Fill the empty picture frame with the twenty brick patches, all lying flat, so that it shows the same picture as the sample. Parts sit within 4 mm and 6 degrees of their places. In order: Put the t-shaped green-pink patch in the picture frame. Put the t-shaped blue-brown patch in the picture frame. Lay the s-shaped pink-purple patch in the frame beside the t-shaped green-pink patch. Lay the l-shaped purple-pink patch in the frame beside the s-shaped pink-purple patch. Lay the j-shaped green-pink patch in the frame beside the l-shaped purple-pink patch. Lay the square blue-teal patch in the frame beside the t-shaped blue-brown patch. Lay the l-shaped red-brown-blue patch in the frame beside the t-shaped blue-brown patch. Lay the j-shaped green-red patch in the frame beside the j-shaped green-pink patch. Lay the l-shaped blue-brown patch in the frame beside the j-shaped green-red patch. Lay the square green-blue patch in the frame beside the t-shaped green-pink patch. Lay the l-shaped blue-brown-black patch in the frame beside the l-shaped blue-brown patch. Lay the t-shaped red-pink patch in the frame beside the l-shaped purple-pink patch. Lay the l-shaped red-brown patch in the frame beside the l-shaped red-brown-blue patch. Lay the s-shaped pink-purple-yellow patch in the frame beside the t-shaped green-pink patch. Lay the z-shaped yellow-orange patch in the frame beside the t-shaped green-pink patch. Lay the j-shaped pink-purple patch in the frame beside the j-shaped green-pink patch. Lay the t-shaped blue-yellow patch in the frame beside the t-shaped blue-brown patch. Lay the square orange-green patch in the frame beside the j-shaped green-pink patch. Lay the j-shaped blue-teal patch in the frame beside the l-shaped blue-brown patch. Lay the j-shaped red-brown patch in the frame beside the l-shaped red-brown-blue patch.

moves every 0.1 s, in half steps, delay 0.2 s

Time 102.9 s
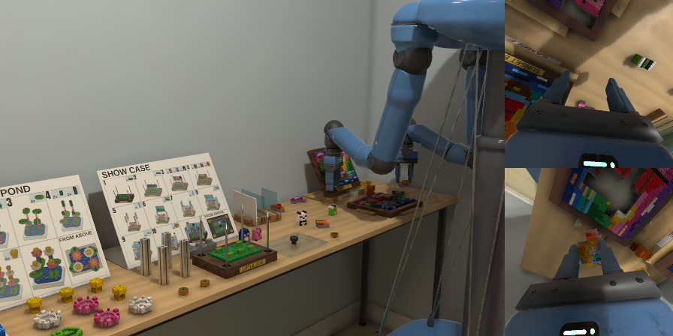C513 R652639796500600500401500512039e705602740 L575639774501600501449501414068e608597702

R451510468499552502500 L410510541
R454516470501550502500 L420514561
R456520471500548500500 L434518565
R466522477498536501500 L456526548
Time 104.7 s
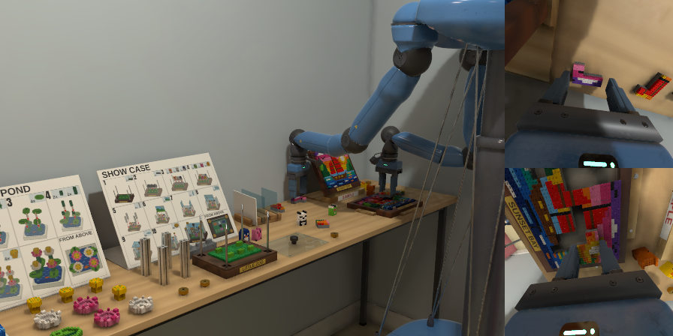C513 R634646784500600500429500570039e702602745 L544650787500600500440501420068e588582721

R502510501 L502508501500498500500
R500510500 L502508501
R500510500 L501510502
R500514500 L501512502
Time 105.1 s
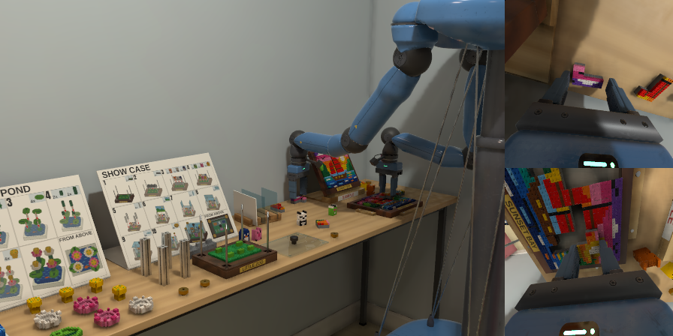C513 R634648784500600499429500570039e703602745 L544651787500600500440501420068e588582721

R500512500500502500500 L501510502
R500508500500504500500 L500508500
L499504498
hold
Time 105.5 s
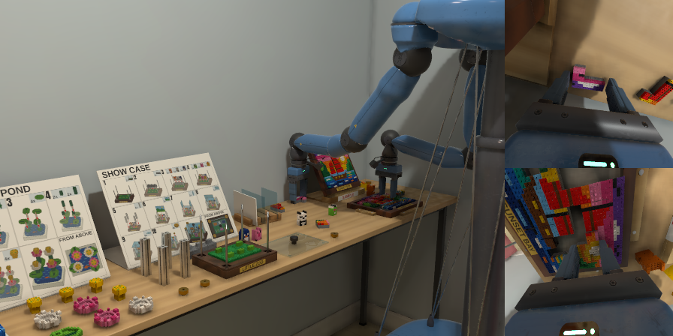C513 R634651784500600499430500571039e703602745 L544654788501600500440501420068e588581722

R500498500
hold
R500498500500500500514 L500500500500500500483
hold
R500500500
hold
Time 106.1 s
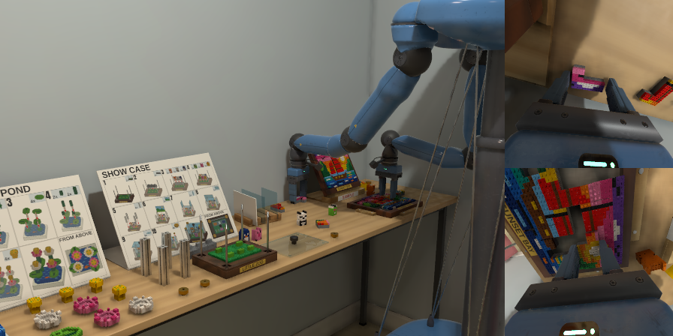C513 R634651784500600499430500572039e703602745 L544654787501600500440501420068e588581722

hold
hold
R500498500 L502496499
R500494500 L502490499
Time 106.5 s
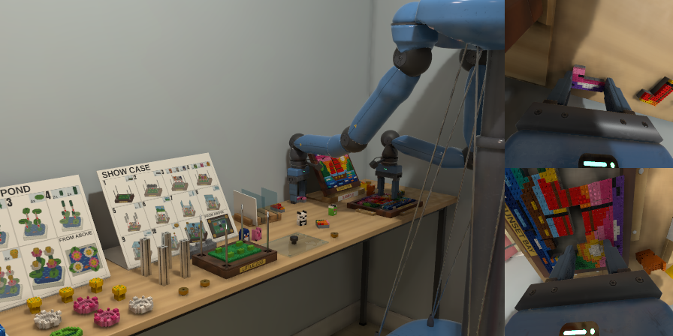C513 R634651784500600499430500572053e703602745 L544654787500600500440501420059e588581722

R501486502 L500478500500500500490
R504480507 L500458500
R512478519502498499500 L505444494
R523478535 L518438482
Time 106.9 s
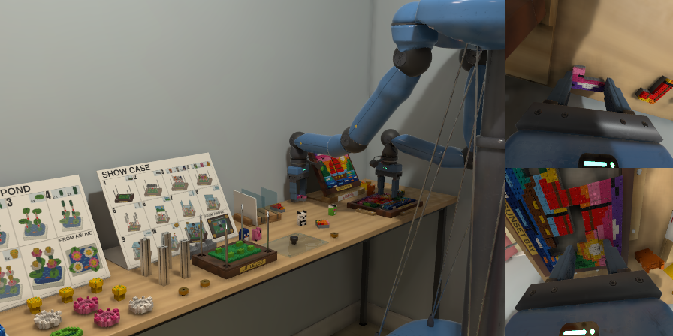C513 R634649784500600499430500572053e703602745 L544652787500600500440501420059e588582721

R531478549500496500500 L539442468
R536480558500494500500 L567456458
R537486562500494500500 L589474455
R537490564 L604486463498504501500
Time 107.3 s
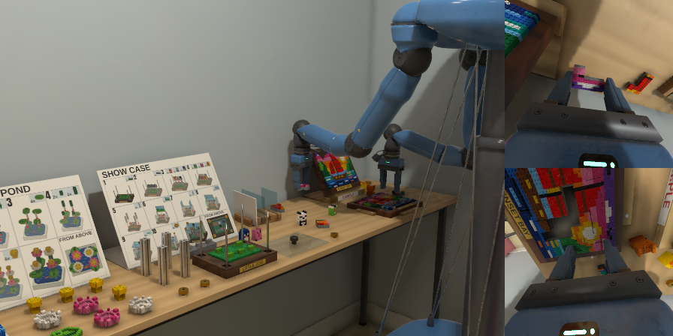C513 R639644792500600500429500570053e702602745 L549639784500600501440501420059e592586716

R537494564502496499500 L614494475498506499500
R537500564502494499500 L619508480499510498500
R531506558502494499500 L619520480499512498500
R522516539 L615526481500514500500
